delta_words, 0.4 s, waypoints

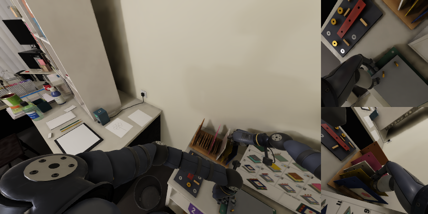R 440 583 359, 12 95 29, -82 -7 56, 0, tips 15 40 125, 24 51 126, 6 52 124, -10 41 57, -21 41 52. L 341 700 110, 53 70 -48, 51 -72 -47, 18, tips 15 -30 125, 24 -64 125, 6 -63 125, -10 -40 66, -22 -39 60. Base. Camera 739, 0 64 77, 100 0 0

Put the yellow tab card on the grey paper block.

R up 55 near 1 tipaway 0 open 1t502521492i498492496m500496498r499501498l500500500 L left 24 up 36 away 19 tipaway 3 tipright 1 open 1t500500500i500500500m501498501r500500500l500500500
